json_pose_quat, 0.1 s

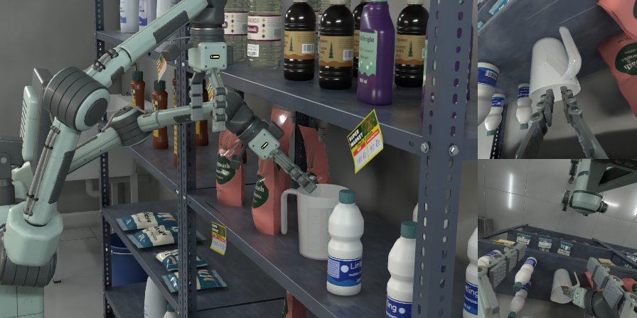R 431 -216 708, 0 0 -100, 0 100 0, 116. L 701 -102 544, 69 -22 -69, 30 95 1, 16. Camera -59 -1636 987, 35 91 -22, 93 -36 1
{"right": {"position": [0.431, -0.216, 0.708], "rotation": [0.001, 0.000, 1.000, 0.000], "gripper": 0.116}, "left": {"position": [0.701, -0.102, 0.544], "rotation": [0.389, 0.143, 0.908, -0.058], "gripper": 0.016}}

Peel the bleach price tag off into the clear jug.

{}
